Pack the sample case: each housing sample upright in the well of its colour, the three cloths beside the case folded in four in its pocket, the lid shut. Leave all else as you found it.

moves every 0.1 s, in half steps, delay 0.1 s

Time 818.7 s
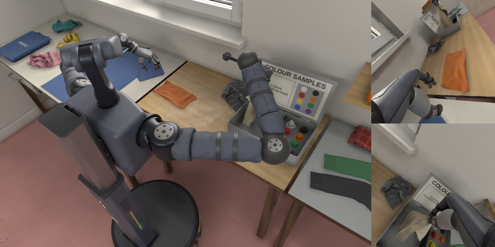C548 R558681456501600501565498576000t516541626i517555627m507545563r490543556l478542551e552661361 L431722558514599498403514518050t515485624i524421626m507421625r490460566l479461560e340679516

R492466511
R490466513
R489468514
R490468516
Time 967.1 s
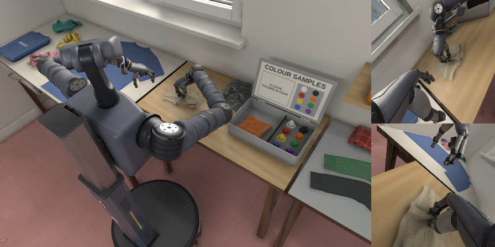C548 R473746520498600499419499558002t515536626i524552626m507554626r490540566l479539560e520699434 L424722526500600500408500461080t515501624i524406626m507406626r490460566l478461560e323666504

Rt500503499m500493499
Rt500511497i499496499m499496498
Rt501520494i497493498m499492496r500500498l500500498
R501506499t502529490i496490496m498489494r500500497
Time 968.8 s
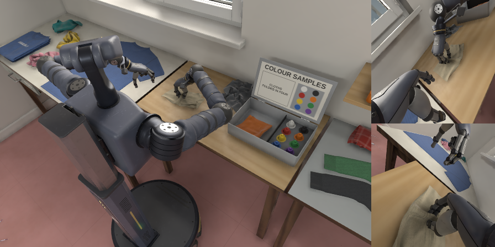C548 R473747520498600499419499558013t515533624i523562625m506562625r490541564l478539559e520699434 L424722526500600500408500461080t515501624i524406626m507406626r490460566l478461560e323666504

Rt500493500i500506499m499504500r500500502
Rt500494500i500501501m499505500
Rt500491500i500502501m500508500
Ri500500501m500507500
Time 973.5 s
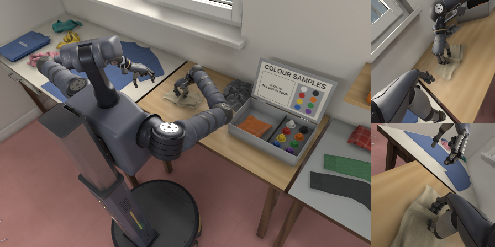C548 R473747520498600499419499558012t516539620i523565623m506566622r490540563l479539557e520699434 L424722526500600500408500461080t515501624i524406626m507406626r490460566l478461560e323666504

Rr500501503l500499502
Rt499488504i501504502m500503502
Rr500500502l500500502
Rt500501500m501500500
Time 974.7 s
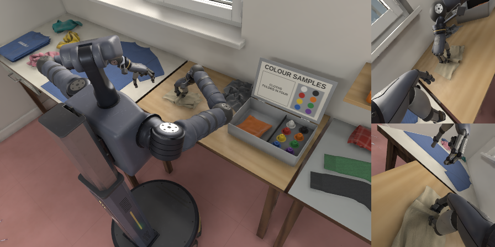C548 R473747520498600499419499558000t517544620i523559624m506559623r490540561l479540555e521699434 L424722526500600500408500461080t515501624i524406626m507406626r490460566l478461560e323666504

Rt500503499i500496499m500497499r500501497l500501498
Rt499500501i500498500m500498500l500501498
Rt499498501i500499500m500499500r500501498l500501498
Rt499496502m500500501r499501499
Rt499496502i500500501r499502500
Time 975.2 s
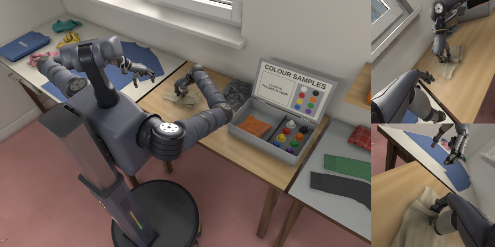C548 R473746520498600499419499558002t516542621i523559624m506559624r490541557l478541552e520699434 L424722526500600500408500461080t515501624i524406626m507406626r490460566l478461560e323666504

Rt499496502i500501501m500501501r500501501l500500501
Rt500497501r500500503l500499503
Rr500499503
Rr500499503l501499503
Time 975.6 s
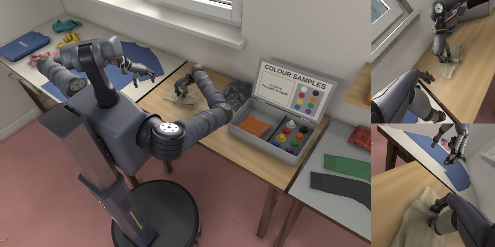C548 R473746520498600499419499558007t515538623i523559625m506559625r490542559l478540554e520699434 L424722526500600500408500461080t515501624i524406626m507406626r490460566l478461560e323666504

Rr500499503l501500503
R499498499t500499501l501500502
Rt500503500i500498500m500498500r500500502l500500502
R501498499t501510497i499495498m500495498r500501500l500500499
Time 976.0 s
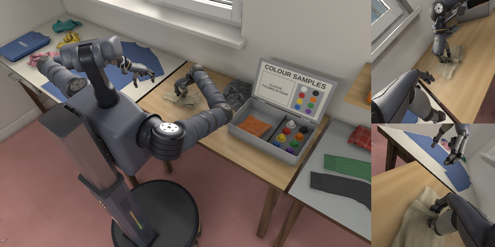C548 R473746520498600499419499558007t515537624i523559625m506559625r490541563l479540557e521699434 L424722526500600500408500461080t515501624i524406626m507406626r490460566l478461560e323666504

Rt502518493i499491497m500492496r500501497l500500498
Rt502517493i499491497m500492496
Rl501501498
R500498500r500501497l501501498
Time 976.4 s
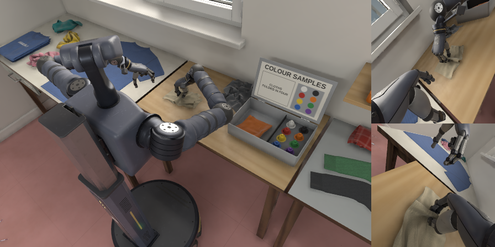C548 R473746520498600499419499558000t516541623i523556624m506557624r490541560l478540555e521699434 L424722526500600500408500461080t515501624i524406626m507406626r490460566l478461560e323666504

R500494500l500501498
R500492500m499492497r500501497l500500498
R500490500i498492497l500500498
R500488500t502516493r499501498l500501498
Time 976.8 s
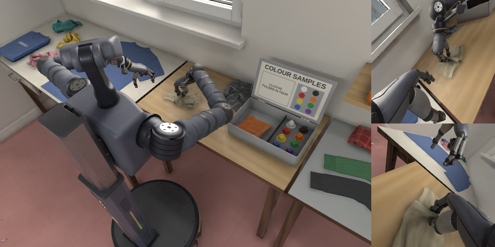C548 R473745520498600499419499558000t516541623i524556625m506557624r490542557l479541553e521699434 L424722526500600500408500461080t515501624i524406626m507406626r490460566l478461560e323666504

R500484500
R500484500
R500482500
R500482500
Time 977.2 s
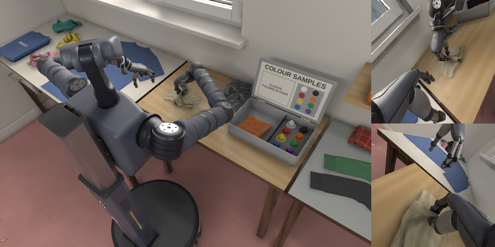C548 R473741520498600499419499558000t516541623i523556625m506556624r489543556l478542551e522697434 L424722526500600500408500461080t515501624i524406626m507406626r490460566l478461560e323666504

R500480500e506484503
R500482500
R500484500
hold
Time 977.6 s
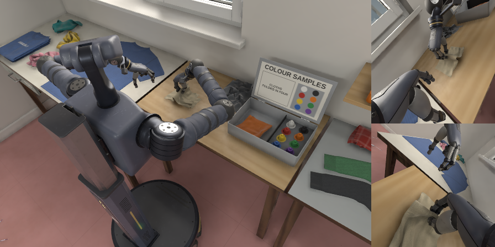C548 R473738520498600499419499558000t516541623i523556625m506557624r489543556l478542551e522695435 L424722526500600500408500461080t515501624i524406626m507406626r490460566l478461560e323665504

hold
hold
R500496500
R500490500
R500478500
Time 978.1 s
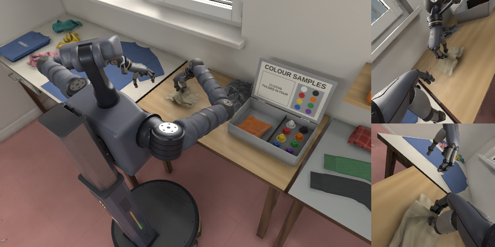C548 R473737520498600499419499558000t516541623i523556625m506557624r489543556l478542551e523694435 L424722526500600500408500461080t515501624i524406626m507406626r490460566l478461560e323665504

R501470499 L500498500
R503464500
R503460500 L501498499
R506456500500502500500 L503498497500502500500
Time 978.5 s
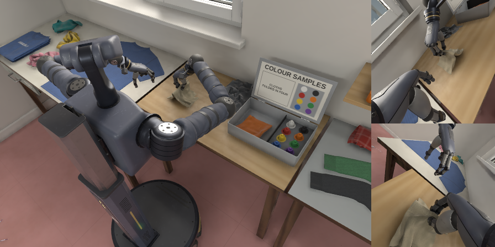C548 R474729520498600499419499558000t516541623i523556625m506556624r489543556l478542551e524691436 L424722526500600500408500461080t515501624i524406626m507406626r490460566l478461560e323665504

R508456497 L504496499
R510456496503504500500 L504494499500502500500
R513460496503504500500 L507494499
R517464494503504500500 L508494497500504500500
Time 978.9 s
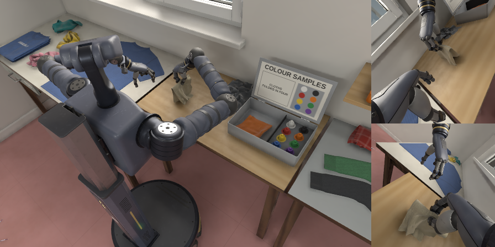C548 R475721519499600500420499560000t516541623i523556625m506556624r489543556l478542551e525688435 L425721526500600500407500463080t515501624i524406626m507406626r490460566l478461560e323665504

R520470491 L510494499t500499500i500499500
R524476487501504501500 L513492496500506500500t500494501i500501500m500502500r500500499l501500499
R530478481e525490477 L517490494500506500500t500498500m500501500r501500500l501500500
R532478479501504501500e527488476 L521490493500506500500t500495501m500503500r500500499
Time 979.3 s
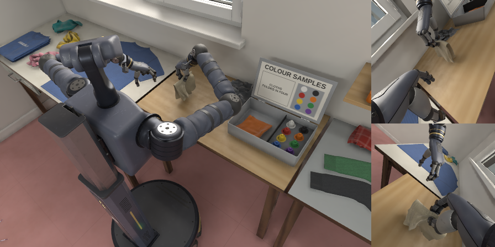C548 R480715517498600502422497562000t516541623i523556625m506556624r489543556l478542551e529685433 L427720525500600500406500466077t515498625i524406626m507407626r490460566l479461559e325665506

R538480478e525490474 L524490493500506500500t500501500m500501500r500500501
R539484477500504503500 L525490491500508500500t500498500m500502500r499500500
R538488476 L528492491500508500500t500502500i500501500m500500499
R538492476501502501500 L528494491500508500500t500497500m500503500
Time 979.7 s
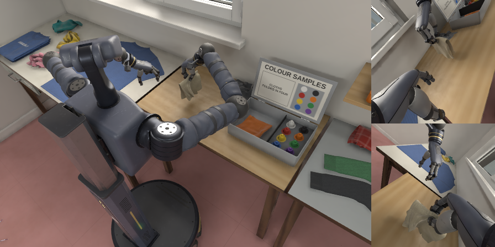C548 R489711512497600502423496564000t516541623i523556625m506556624r489543556l478542551e535684425 L433717523500600500404500471073t515496625i524407626m507409625r490460566l479461560e330664510

R535494478501502501500 L530496493500508500500t500501500i500502500m499500500
R534496480 L531496491500508500500t500496500i500501500m500503500e528486520
R531498480 L534498491500510500500t500501500i500501500m500499500e531488522
R531500480501500501500 L538498493500512500500t500498500m500502500
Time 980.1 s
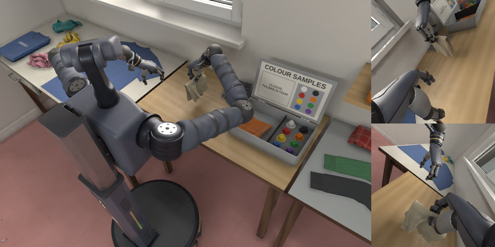C548 R496710508496600503424495565000t516541623i523556625m506556624r489543556l478542551e539684420 L440717522500600500403500478070t515495625i524409626m506411625r490460566l479461560e336662515

R531500480 L540498494500512500500t500501499i500501499m500499500
R532500481 L541498493500512500500t500498500i500501500m500502500
R532498481 L544498493500512500500t500501500i500501500m500499500
R531498480501500501500 L545498491500512500500t500501500
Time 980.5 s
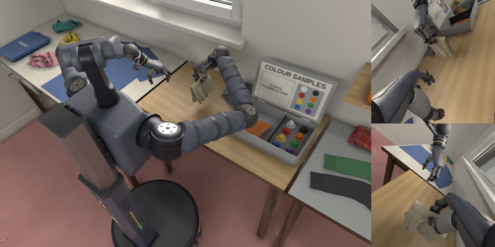C548 R502710504495600504424494565000t516541623i523556625m506556624r489543556l478542551e541685416 L447716520500600500401500485069t515495625i524410625m506411625r490460566l479461560e342661519

R531498480 L547498493501512499500t500501500m500501500
R531500480 L547500493501512499500t500495500i500502500m500503500l500500499
R531500480 L545500494499510499500t500499500m500501500l500499500e545492517
R532500481500500503500 L544500493499510499500t500495500i500503500m500503500
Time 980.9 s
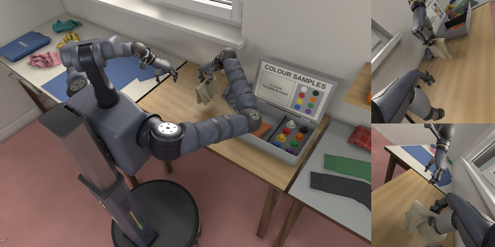C548 R508710500495600505424493565000t516541623i523556625m506556624r489543556l478542551e544686410 L457716519500600500400500494067t515493625i523411626m506412625r490460566l479461559e352661523

R531498480 L544498493500512500500t500502500i500499500m500501500l500500501
R532500479501500501500e512494473 L544500493500512500500t500501500i500501500m501500500r501500500
R532500479501500501500e511496472 L542502494500510500500t500501500m500501500
R535502478501500501500 L541504493500510500500m500499500
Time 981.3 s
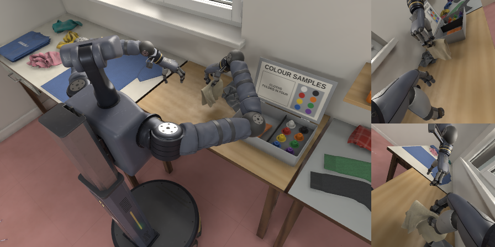C548 R516710495493600506424491565000t516541623i523556625m506556624r489543556l478542551e547685404 L468716517500600500400500503066t515494625i523412626m507413625r490460566l479461560e365659527

R534504477501500501500 L541504493501510499500t500499500i500502500m500501500
R534506477501500501500 L541506493501508499500t500496500i500502500m500503500l500500499
R534506477503500503500 L541506493500508500500t500499500m500502500
R535506476 L541508493500510500500t500497500i500502500m500502500
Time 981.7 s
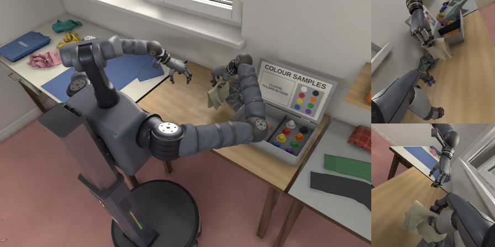C548 R523711491492599507424489565000t516541623i523556625m506556624r489543556l478542551e548686399 L475717516500600500400500509062t515492625i523414625m506415625r490460566l479461560e372660528

R535506476500500503500 L540508494500510500500t500491499i500505500m500505499r500500497l501499498
R531506480500500503500 L535508493500508500500t500499500i500501500m500501500r499500500l501500500
R527506481501500501500 L531508494500506500500t500502500m500499500l500500501e530500501
R518504487 L521506496501506499500r500500502e523500500
